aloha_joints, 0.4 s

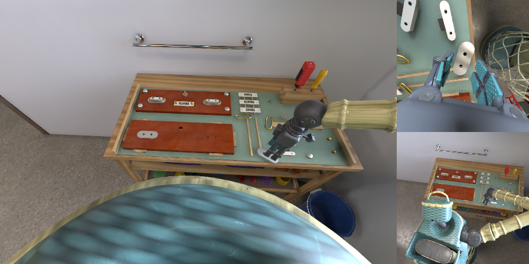R joints 117 54 43 132 88 55 -2, 527 -209 72, -1 12 -99, -96 29 4, 50. Torso joints 664. Base. Camera 120 15 701, 55 13 -82, 22 -97 0
[2.037, 0.942, 0.749, 2.310, 1.534, 0.962, -0.027, 0.45, 0.664, 0.000, 0.000, 0.000]

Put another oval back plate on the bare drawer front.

[2.026, 0.935, 0.746, 2.307, 1.522, 0.953, -0.019, 0.44, 0.664, 0.000, 0.000, 0.000]
